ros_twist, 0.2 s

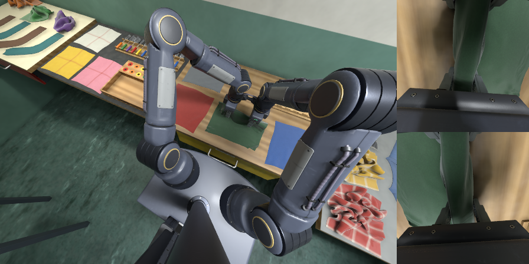R 455 -41 837, 0 0 -100, 100 6 0, 43. L 448 80 836, -1 -1 -100, -100 -6 1, 34. Base. Head 30 66. Camera 24 30 1463, 35 20 -92, 50 -87 0

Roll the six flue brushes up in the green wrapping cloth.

right_twist: {linear: {x: 0.000, y: 0.000, z: 0.000}, angular: {x: 0.00, y: 0.00, z: 0.00}}
right_gripper: {position: 0.060}
left_twist: {linear: {x: 0.000, y: 0.000, z: 0.000}, angular: {x: 0.00, y: 0.00, z: 0.00}}
left_gripper: {position: 0.032}
cmd_vel: {linear: {x: 0.000, y: 0.000}, angular: {z: 0.00}}
head: {pan: 0.00, tilt: 0.00}
